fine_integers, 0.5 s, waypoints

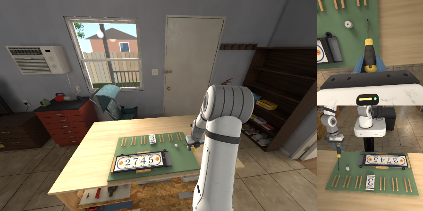R 478 -177 120, 9 0 -100, -4 -100 -1, 32. Camera 13 136 749, 87 -14 -48, -16 -99 0
47793,-17680,12034,-31346,642,-1369,3188

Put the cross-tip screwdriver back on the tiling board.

44810,-17449,6415,-31385,711,162,2237
